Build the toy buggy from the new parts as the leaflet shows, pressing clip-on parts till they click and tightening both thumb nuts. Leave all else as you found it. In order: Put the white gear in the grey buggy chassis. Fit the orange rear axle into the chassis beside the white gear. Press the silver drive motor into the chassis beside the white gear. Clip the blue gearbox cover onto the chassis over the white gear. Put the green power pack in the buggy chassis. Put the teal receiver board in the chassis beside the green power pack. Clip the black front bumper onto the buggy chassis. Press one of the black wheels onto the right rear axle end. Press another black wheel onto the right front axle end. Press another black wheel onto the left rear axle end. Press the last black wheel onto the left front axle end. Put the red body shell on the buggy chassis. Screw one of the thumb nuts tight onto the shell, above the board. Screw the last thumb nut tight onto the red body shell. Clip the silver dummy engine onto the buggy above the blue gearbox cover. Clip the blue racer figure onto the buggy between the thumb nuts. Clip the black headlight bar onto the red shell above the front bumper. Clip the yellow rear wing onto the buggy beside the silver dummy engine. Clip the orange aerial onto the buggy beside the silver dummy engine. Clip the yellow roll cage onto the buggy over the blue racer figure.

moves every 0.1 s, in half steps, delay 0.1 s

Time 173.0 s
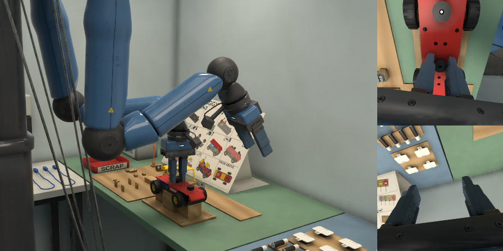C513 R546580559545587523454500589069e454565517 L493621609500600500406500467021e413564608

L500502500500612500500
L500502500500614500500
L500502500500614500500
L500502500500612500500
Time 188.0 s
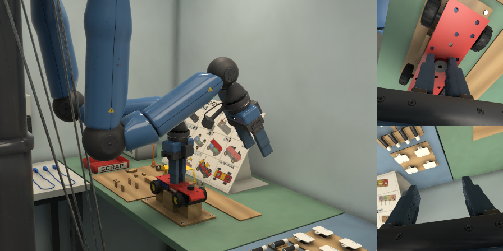C513 R546580559545587523454500589069e454565516 L493622609500600500572500569020e413564608

L500500500500616500500
L500500500500616500500
L500500500500616500500
L500500500500616500500
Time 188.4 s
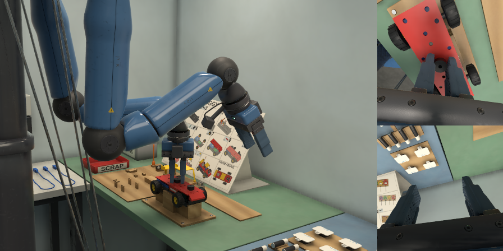C513 R546580559545587523454500589069e454565516 L493622609500600500599500487020e413564608

L500500500500616500500
L500500500500616500500
L500500500500616500500
L500500500500590500500
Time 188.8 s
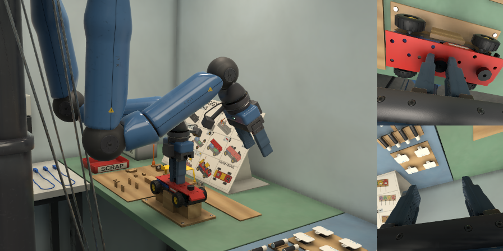C513 R546580559545587523454500589069e454565516 L493622609500600500552500415020e413564608

L500500500500542500500
hold
L500500500500502500500
hold
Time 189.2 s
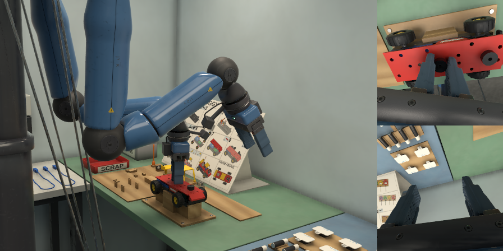C513 R546580559545587523454500589069e454565516 L493622609500600500525500403020e413564608

hold
L500500500500500500510
hold
hold
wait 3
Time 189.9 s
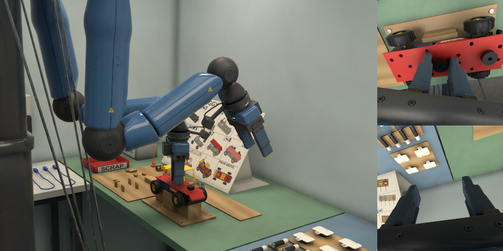C513 R546580559545587523454500589069e454565516 L493622609500600500525500403030e413564608

L500500500500474500500
L500500500500432500500
L500500500500404500500
L500498500500396500500
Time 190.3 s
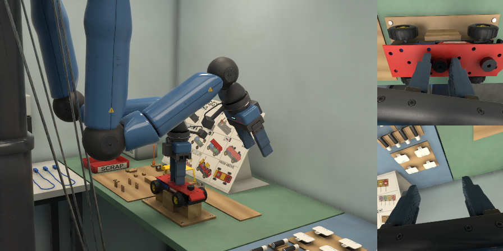C513 R546580559545587523454500589069e454565517 L493622609500600500547500412030e413564608

L498498499500394500500
L498500499500394500500
L500500500500394500500
L500500500500394500500
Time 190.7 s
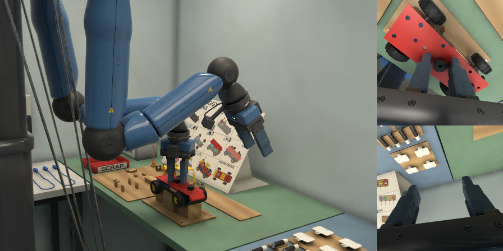C513 R546581559545587523454500589069e454565517 L493622609500600500596500474030e413564608

L500500500500394500500
L500500500500394500500
L500500500500394500500
L500500500500394500500
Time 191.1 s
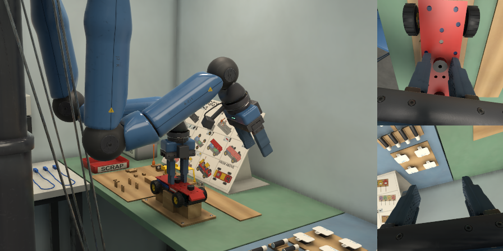C513 R546581559545587523454500589069e454565516 L493622609500600500585500552030e413564608

L500498500500394500500
L500498500500396500500
L500500500500396500500
L500500500500394500500
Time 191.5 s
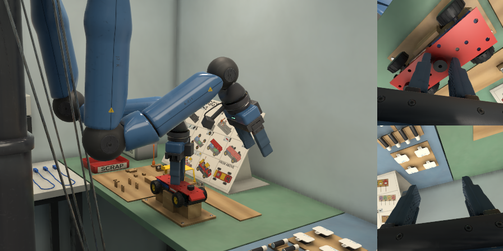C513 R546580559545587523454500589069e454565516 L493622609500600500521500598030e413564608

L500500500500394500500
L500500500498394499500
L500500500498418499469
L498498499500462500500
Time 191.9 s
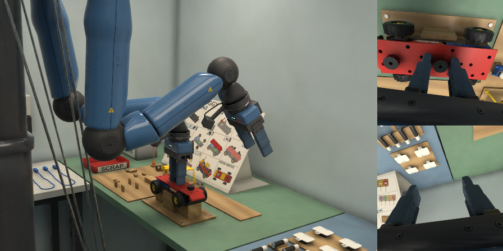C513 R546581559545587523454500589069e454565516 L493622609500600500443500582030e413564608

hold
L500500500
hold
hold
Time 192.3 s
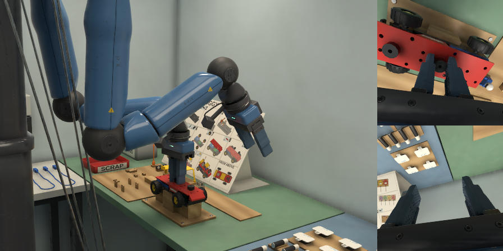C513 R546580559545587523454500589069e454565517 L493622609500600500430500571020e413564608

L500500500500526500500
L500500500500572500500
L500500500500602500500
L500500500500610500500
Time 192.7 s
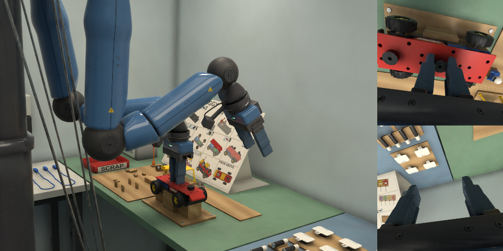C513 R546580559545587523454500589069e454565516 L493622609500600500451500587020e413564608

L500500500500612500500
L500500500500614500500
L500500500500614500500
L500500500500612500500
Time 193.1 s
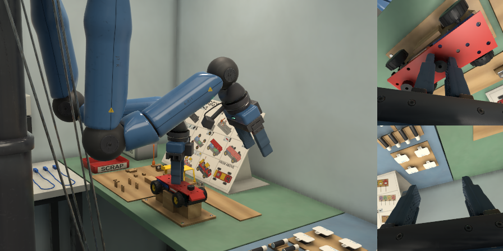C513 R546580559545587523454500589069e454565516 L493622609500600500534500594020e413564608

L500500500500612500500
L500500500500614500500
L500500500500614500500
L500500500500614500500
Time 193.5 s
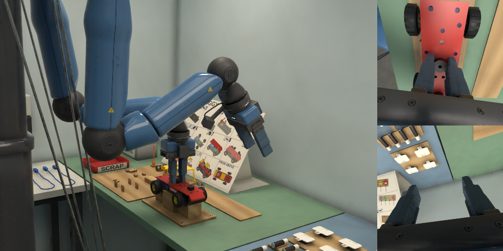C513 R546580559545587523454500589069e454565516 L493622609500600500594500535020e413564608

L500500500500614500500
L500500500500614500500
L500500500500600500500
L500500500501578498500
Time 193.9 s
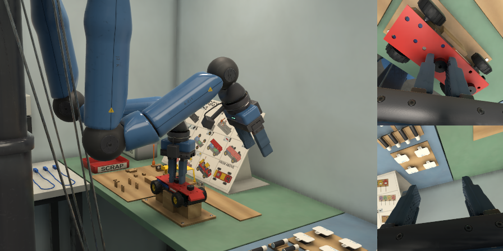C513 R546581559545587523454500589069e454565516 L493622609500600500588500452021e413564608

L500500500501562498500
L500500500500558500500
L500500500500556500500
L500500500500556500500
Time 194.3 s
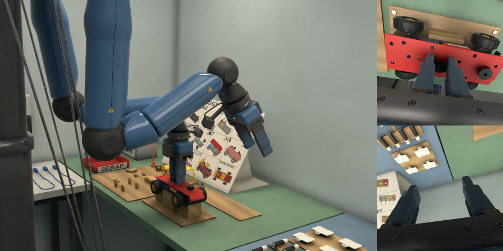C513 R546580559545587523454500589069e454565516 L493622609500600500552500415021e413564608

L498500499500542500500
L498500499500520500500
hold
L500500500500504500500
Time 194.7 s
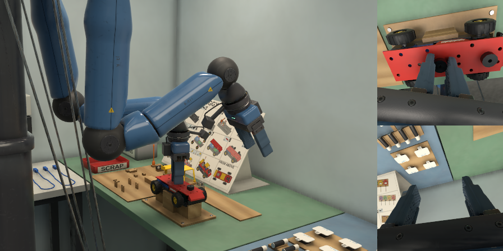C513 R546581559545587523454500589069e454565517 L493622609500600500526500404020e413564608

hold
hold
L500500500500502500510
hold
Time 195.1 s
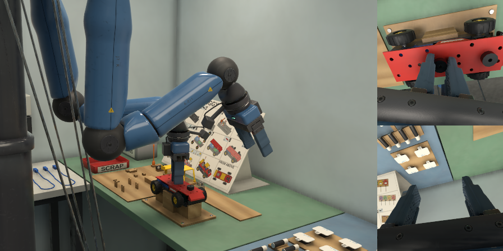C513 R546580559545587523454500589069e454565516 L493622609500600500525500403020e413564608

hold
hold
hold
hold
L500480500
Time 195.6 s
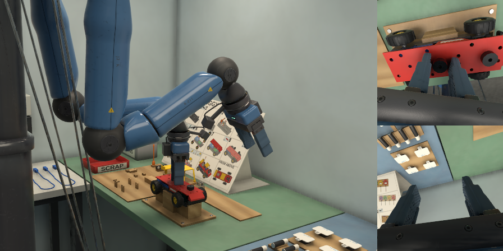C513 R546580559545587523454500589069e454565516 L493622609500600500525500403030e413564608

L500464503500498500500
L504460511500490500500
L509462522500476500500
L519476539500454500500
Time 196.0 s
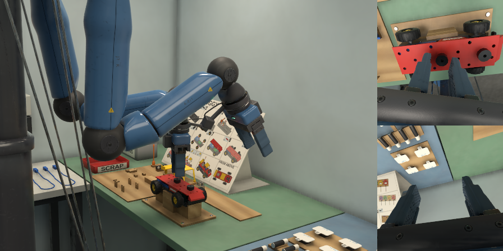C513 R546580559545587523454500589069e454565516 L494615611501600500530500405030e413564609

L527492555500432500509
L527500560499422502500
L529500559500422500500
L529502559502422501500
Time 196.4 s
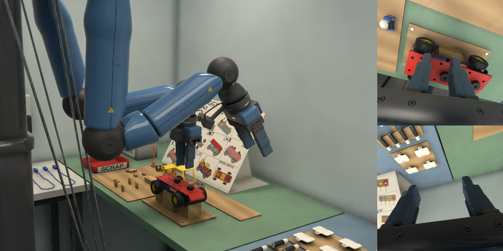C513 R546581559545587523454500589069e454565516 L499613623500600499574500432030e420563611

L527504560502422501500
L526512559500422500500
L525522556501422498500
L523532550501424498500
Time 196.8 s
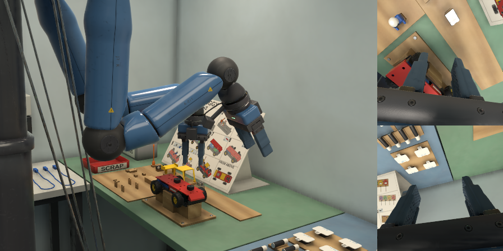C513 R546580559545587523454500589069e454565516 L506615636500600500599500487039e428561615

L519542544500424500500
L520546540500424500500
L517546535501428498500
L510546523501452498500
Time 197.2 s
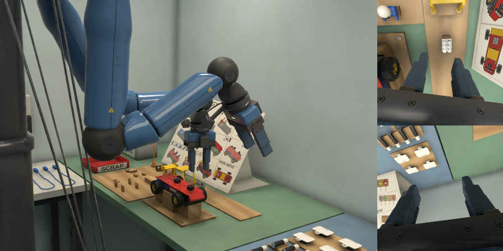C513 R546580559545587523454500589069e454565516 L510625646500600499590500544039e434558620

L506542512500478500500
L502522504
hold
hold
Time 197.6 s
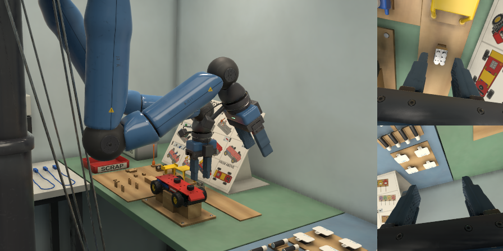C513 R546581559545587523454500589069e454565516 L511632648500600499581501558039e438556622

L500516500
L499532502
L500534503
L502528501501500498500
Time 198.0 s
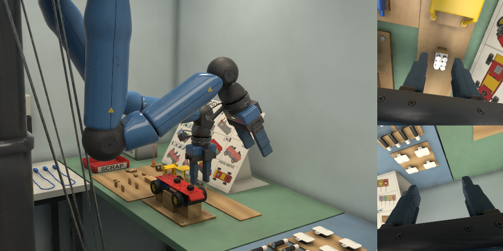C513 R546580559545587523454500589069e454565516 L511636648500600499582500558039e439555622

L500516500
hold
hold
L498498499500500500460
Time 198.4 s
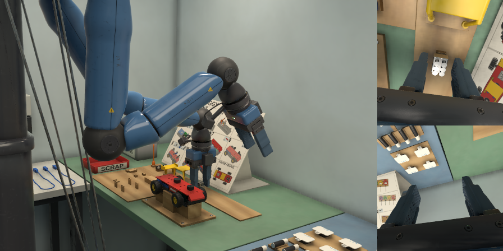C513 R546581559545587523454500589069e454565517 L511639648500600500582500558039e440555623

hold
L500500500
hold
hold
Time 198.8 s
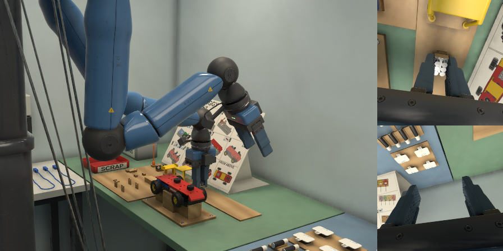C513 R546581559545587523454500589069e454565516 L511639648500600500582500558021e440555623

hold
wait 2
L500482500
L498462496
L486452482
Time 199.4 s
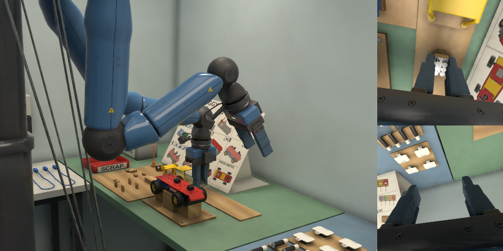C513 R546581559545587523454500589069e454565516 L511637648501600500582499558021e439555622

L473448465
L456448445
L446450432
L442450424
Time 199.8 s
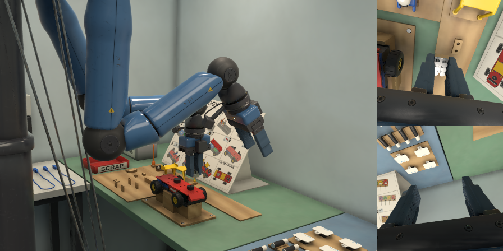C513 R546581559545587523454500589069e454565517 L504625639501600500582499558021e429560617

L442450424499502502500
L441452426
L444458431
L461484451
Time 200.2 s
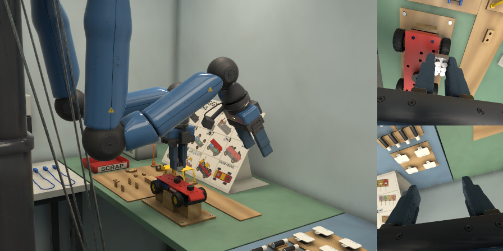C513 R546581559545587523454500589069e454565517 L491614623501600501582499557021e414564611

L479512472
L491522488
L498520496
L501512498
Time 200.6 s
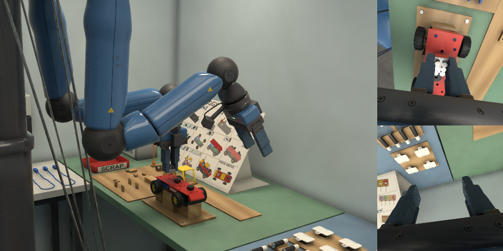C513 R546580559545587523454500589069e454565517 L487616618500600500582500557021e408565609

hold
hold
hold
L499504502500502500500
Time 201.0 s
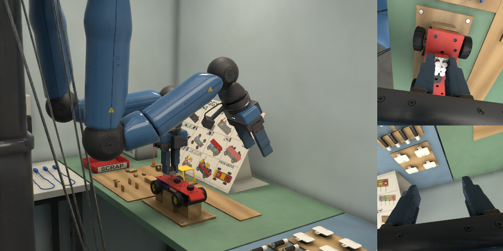C513 R546580559545587523454500589069e454565517 L487617617500600500582500557021e408565609

L500508503500504500500
L500510503
L502510501
L500510500
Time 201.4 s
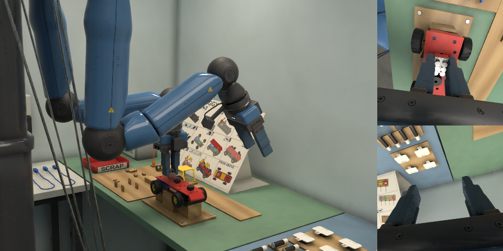C513 R546581559545587523454500589069e454565516 L487619618500600500583500556021e408565609

L500510500
L500512500
L500512500
L500512500
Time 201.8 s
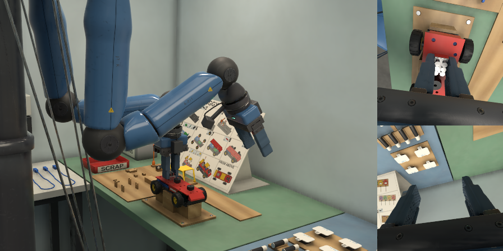C513 R546580559545587523454500589069e454565516 L487621618500600500583500556021e408565609

L500514500
L500500500
hold
hold
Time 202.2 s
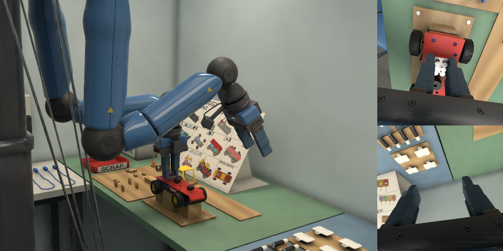C513 R546581559545587523454500589069e454565516 L487621618500600500583500556021e408565609

hold
hold
hold
L500500500500502500511
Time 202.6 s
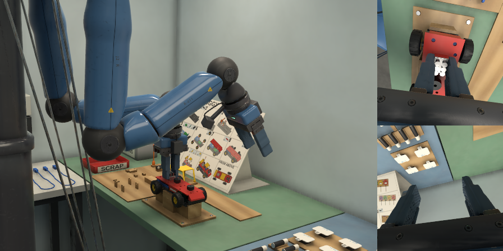C513 R546580559545587523454500589069e454565517 L487621618500600500583500556021e408565609

hold
hold
hold
hold
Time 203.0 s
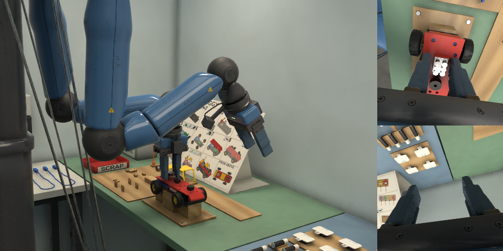C513 R546580559545587523454500589069e454565517 L487621618500600500583500555032e408565609

hold
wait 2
L500482500
L500464500
L499456504
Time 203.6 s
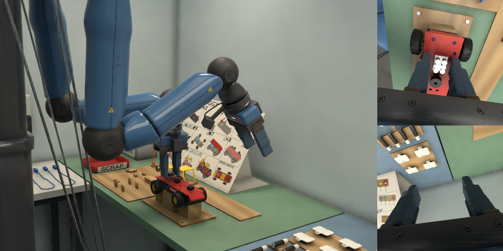C513 R546580559545587523454500589069e454565517 L487618618501600500584500555032e408565609

L496456515
L489470549500498500500
L484490582502496501514
L481514596500496503500
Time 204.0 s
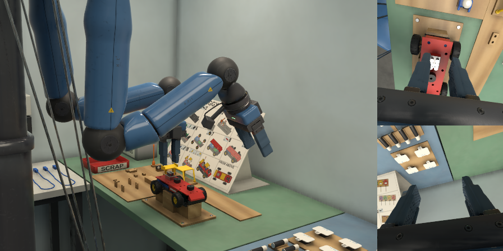C513 R546581558545587523454500589069e454565516 L486611626501600500583499556032e408565610

L481536593499496502500
L484562575
L488578556503498500500
L493572532503498500500
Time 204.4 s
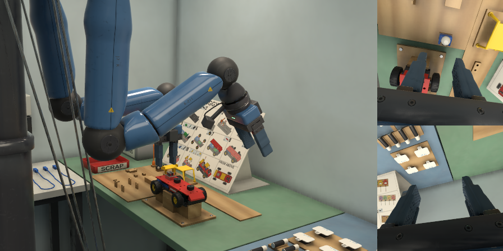C513 R546580559545587523454500589069e454565517 L482621644500600499582501558046e409565612

L495554514
L498530503
hold
hold
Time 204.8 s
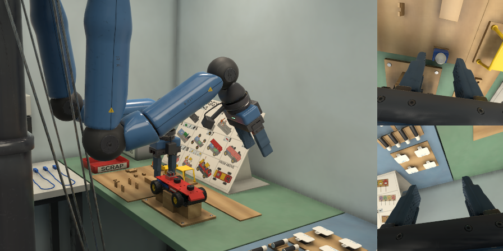C513 R546580559545587523454500589069e454565516 L481631647500600500581500558046e410564613

hold
L502512501
L500524503
L499528502
L500526500
